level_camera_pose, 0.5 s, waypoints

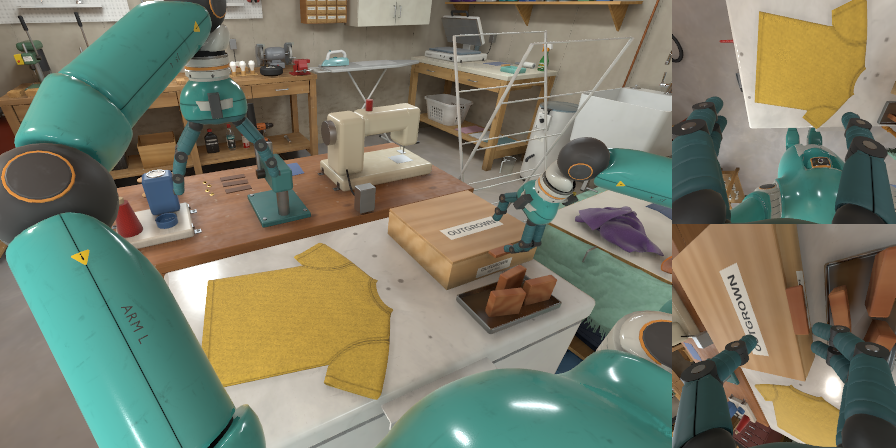R 375 432 660, -15 89 43, 20 46 -87, 61, tips 0 -40 146, 12 39 147, -12 39 147. L -174 234 522, 0 100 0, 94 0 35, 126, tips 0 75 145, 12 -74 147, -12 -74 147. Base. Camera 1424, 0 53 85, 100 0 0
R594608415485589543520546413061t500500500i500500500m500500500 L456558381500600500594500535126t500500500i500500500m500500500 B500500500

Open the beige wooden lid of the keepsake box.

R598612417480587546535550420061
